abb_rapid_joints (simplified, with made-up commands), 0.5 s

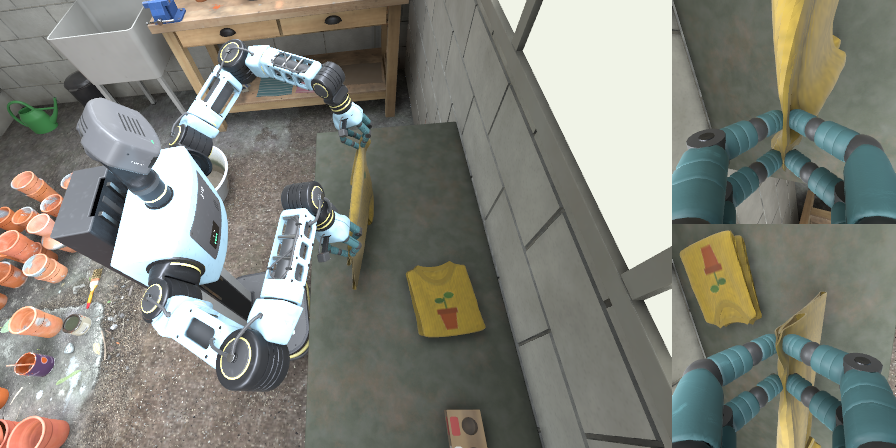R joints 113 42 -92 113 91 -94 -94, 469 -136 1075, 33 -9 -94, -91 24 -34, 0, tips 18 -10 129, 19 6 127, -19 8 128, -19 -8 128. L joints 123 47 -112 94 103 -74 29, 564 211 1074, 33 -9 -94, -91 24 -34, 0, tips 19 9 129, 19 -6 128, -19 -8 128, -19 8 129. Torso joints 670. Base. Camera 466 -496 1805, -2 51 -86, 98 -14 -11
T_ROB_R: MoveAbsJ [113.3,41.6,-92.4,113.3,91.1,-93.7,-94.5], v10, fine, tool0;
T_ROB_R: g_MoveTo 0.0;
T_ROB_R: Set_thumb [18.4,-9.9,128.7];
T_ROB_R: Set_index [18.6,5.9,127.3];
T_ROB_R: Set_middle [-18.6,8.2,128.4];
T_ROB_R: Set_ring [-18.6,-7.7,128.2];
T_ROB_L: MoveAbsJ [123.0,46.8,-111.6,93.8,102.6,-74.5,29.2], v10, fine, tool0;
T_ROB_L: g_MoveTo 0.0;
T_ROB_L: Set_thumb [18.9,9.5,128.8];
T_ROB_L: Set_index [18.6,-5.8,127.7];
T_ROB_L: Set_middle [-18.6,-7.9,128.4];
T_ROB_L: Set_ring [-18.6,7.7,128.6];
Set_torso [669.8];
Set_base [0.0,0.0,0.0];

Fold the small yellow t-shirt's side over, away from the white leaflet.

T_ROB_R: MoveAbsJ [110.2,41.0,-94.7,111.4,87.3,-90.9,-95.0], v60, fine, tool0;
T_ROB_R: Set_thumb [18.5,14.0,114.7];
T_ROB_R: Set_index [18.6,-24.8,104.4];
T_ROB_R: Set_middle [-18.6,-25.6,103.5];
T_ROB_R: Set_ring [-18.6,25.5,103.0];
T_ROB_L: MoveAbsJ [119.4,42.9,-113.6,87.8,102.5,-70.2,26.3], v80, fine, tool0;
T_ROB_L: Set_thumb [18.7,-14.2,114.9];
T_ROB_L: Set_index [18.6,25.3,103.6];
T_ROB_L: Set_middle [-18.6,26.1,102.4];
T_ROB_L: Set_ring [-18.6,-26.1,102.6];
